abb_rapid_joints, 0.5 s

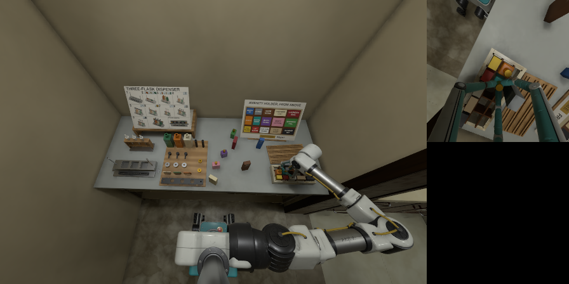R joints 59 87 -73 123 79 -77 36, 425 -462 97, 5 0 -100, 100 1 5, 12, tips 0 -9 198, 12 8 199, -11 8 199. Torso joints 411. Base. Camera 51 -9 1100, 50 2 -87, 3 -100 -1
MoveAbsJ [59.3,87.2,-73.0,123.0,79.0,-76.6,36.5], vmax, fine, tool0;
g_MoveTo 11.6;
Set_thumb [0.0,-9.3,198.2];
Set_index [11.8,7.7,198.7];
Set_middle [-10.7,7.6,198.7];
Set_torso [411.3];
Set_base [0.0,0.0,0.0];

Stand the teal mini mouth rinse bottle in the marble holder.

MoveAbsJ [59.1,87.2,-73.1,123.0,78.9,-76.3,36.5], vmax, fine, tool0;
g_MoveTo 18.3;
Set_thumb [0.0,-12.3,198.4];
Set_index [13.9,9.4,199.0];
Set_middle [-13.9,9.6,199.2];
Set_base [0.0,-0.1,0.0];
